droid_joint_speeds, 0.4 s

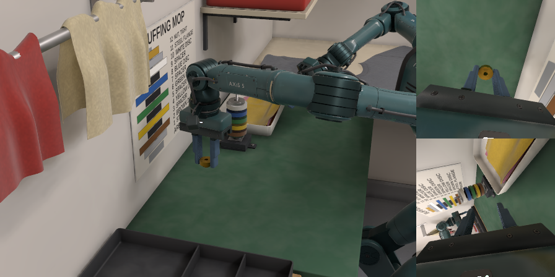R joints 105 69 -115 133 -135 21 -45, 448 -122 113, 59 66 -46, -31 -35 -89, 50. L joints 112 38 -118 68 112 -85 -78, 567 300 107, -1 0 -100, 98 -22 -1, 30. Torso joints 275. Base. Camera 229 1330 700, 28 -85 -44, -95 -30 -1

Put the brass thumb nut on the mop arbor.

[0.00, 0.00, 0.00, 0.00, 0.00, 0.00, 0.00, 0.54, 0.04, -0.34, 0.17, -0.07, 0.07, -0.14, 0.30, 0.77, 0.000, 0.000, 0.000, 0.000]
